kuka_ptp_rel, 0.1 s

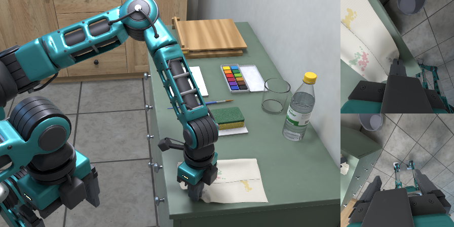R joints 109 3 -87 82 -71 97 -100, 405 63 1046, 0 0 -100, 0 -100 0, 94. L joints -57 128 27 94 111 -56 24, 454 378 834, 0 0 -100, 0 -100 0, 2. Torso joints 144. Camera 754 -111 1571, -47 60 -64, 78 62 1

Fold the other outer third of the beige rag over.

L: PTP_REL {A1 0.83, A2 0.05, A3 -0.34, A4 -0.16, A5 0.61, A6 -0.52, A7 2.95}
L: GRIP(4.3)
